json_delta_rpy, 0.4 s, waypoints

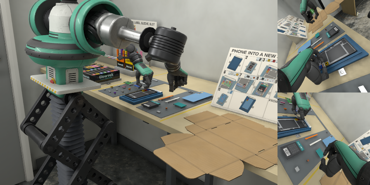R 389 -231 95, 1 0 -100, 90 43 1, 2, tips 17 34 107, 18 60 108, 6 43 75, -10 40 66, -21 39 60. L 437 42 35, 0 0 -100, -9 100 0, 9, tips 18 -30 107, 18 -63 108, 6 -45 64, -10 -42 57, -22 -41 52. Base. Camera -534 -1125 522, 59 74 -32, 78 -63 -1

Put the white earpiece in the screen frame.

{"right": {"position": {"x": 0.4, "y": -0.2, "z": 0.1}, "rotation": {"roll": 0.0, "pitch": -0.1, "yaw": -0.3}, "thumb": {"thumb_x": -0.1, "thumb_y": -0.7, "thumb_z": 0.1}, "index": {"index_x": -0.3, "index_y": -0.5, "index_z": 0.0}, "middle": {"middle_x": -0.1, "middle_y": 0.5, "middle_z": -0.2}, "ring": {"ring_x": 0.6, "ring_y": 0.1, "ring_z": 0.0}, "little": {"little_x": 0.3, "little_y": 0.0, "little_z": 0.1}}, "left": {"position": {"x": 29.8, "y": -38.8, "z": -5.6}, "rotation": {"roll": -0.2, "pitch": -0.4, "yaw": -4.4}, "grip": 0.00, "thumb": {"thumb_x": -0.1, "thumb_y": -4.0, "thumb_z": -2.1}, "index": {"index_x": 0.7, "index_y": 3.8, "index_z": -1.6}, "middle": {"middle_x": 0.0, "middle_y": -0.1, "middle_z": 0.0}, "ring": {"ring_x": -0.2, "ring_y": -0.2, "ring_z": -0.2}, "little": {"little_x": 0.4, "little_y": 0.0, "little_z": -0.1}}, "base": {"forward": -0.5, "left": 0.9, "turn_left": 0.0}}
